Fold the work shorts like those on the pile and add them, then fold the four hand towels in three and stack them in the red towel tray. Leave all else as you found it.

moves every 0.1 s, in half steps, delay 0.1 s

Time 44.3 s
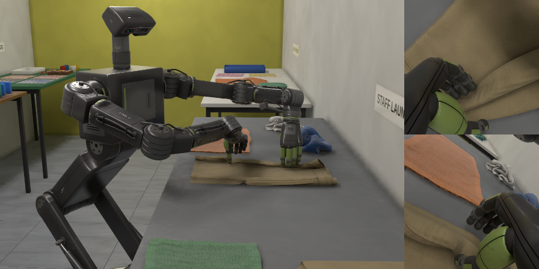C514 R527627683502594534524467591047t515515625i521578626m504578625r488578622l473580609e468588594 L575626669502594534515466593047t515484625i521423625m504422626r488422622l472420609e540575738

R500496524t500501500 L500496518
R501496526 L500496521
R499498530 L500498524
R498498531 L499498527e496490520
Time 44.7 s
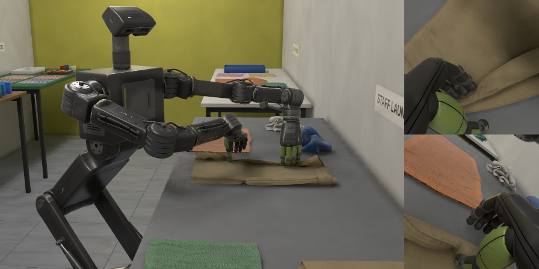C514 R528626688502594534524467591047t515516625i521578626m504578625r488578622l473580609e470588598 L575626674502594534515466593047t515484625i521423625m504422626r488422622l472420609e539575742

R498496531 L499496527
R500496531 L501494526
R499496533 L501496526
R498496531 L501496526
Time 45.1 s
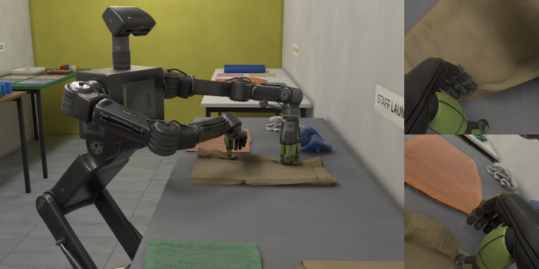C514 R528626694502594534524467591047t515516625i521578626m504578625r488578622l473580609e472588602 L576626679502594534515466593047t515484625i521422625m504422626r488422622l472420609e538573745

R498496528 L500496524
R498496525 L500496521
R497494524e510492521 L499496520
R497494524e508490519 L500494518
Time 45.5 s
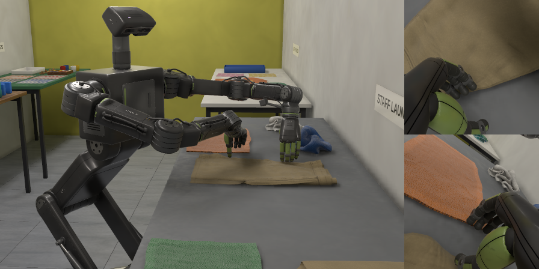C514 R528626702502594534524467591047t515516625i521578626m504578625r488578622l473580609e474587607 L576625685502594534515466593047t515484625i521423625m504422626r488422622l472420609e536573750

R497494521 L500494516
R497496518 L500494516
hold
hold
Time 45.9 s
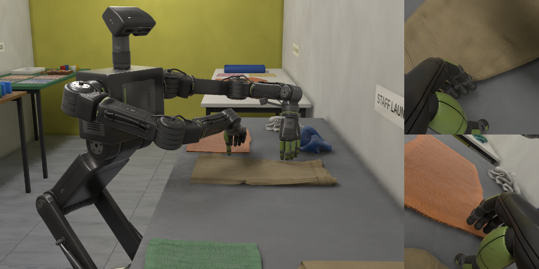C514 R528625706502594534523467591047t515516625i521578626m504578625r488578622l473580609e475586610 L577625689502594534515466593047t515484625i521423625m504422626r488422622l472420609e535572752

hold
hold
hold
R496486495501502502500t500504500i500497500m500499500r500499500l500499500 L499488498497498500500t500496500i500502500m500501500r500502500l500501500
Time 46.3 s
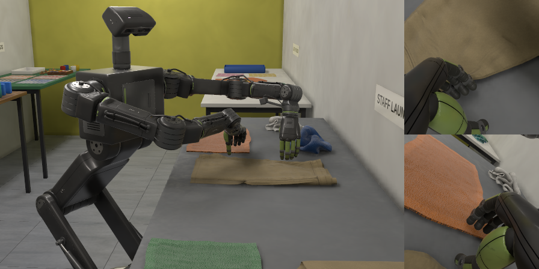C514 R528625706502594534524467591047t515516625i521578626m504578625r488578622l473580609e475586610 L577625688502594534515466593047t515484625i521423625m504422626r488422622l472420609e536572752

R495476488500506503500t500509499i500495499m500497499 L500478497494498500500t500491499i500504500m500503500
R497470484498508501500t500501500i500499500m500498500 L499472496494496500500t500499500i500501500m500501500
R496468483498508501500l500499500 L499470496494496500500
R497468481498508504500i500502500 L500470494493496498500
